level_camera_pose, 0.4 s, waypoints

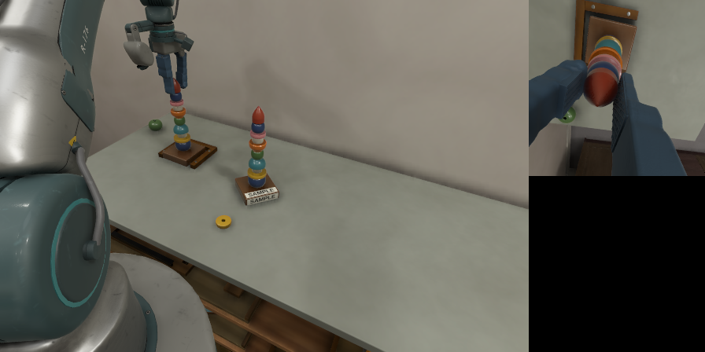R -260 333 852, 0 100 -1, -55 -1 -83, 30. Base. Camera 1352, 2 60 80, 100 -4 0
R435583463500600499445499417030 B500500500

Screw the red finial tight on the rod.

R434583466500600501400500492021 B500499500
